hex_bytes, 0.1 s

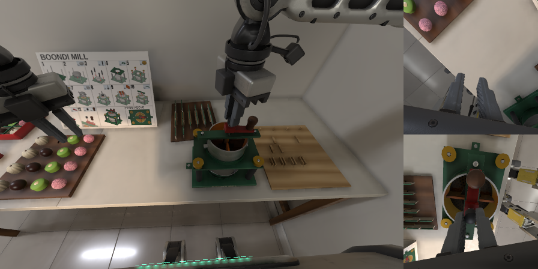R 72 214 240, 0 100 0, 37 0 -93, 17. L -307 233 206, 0 100 1, 79 0 62, 20. Base. Camera 1294, 0 75 66, 100 0 0

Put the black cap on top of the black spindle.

800801828800800800FF5800800800800800800D0F800800800
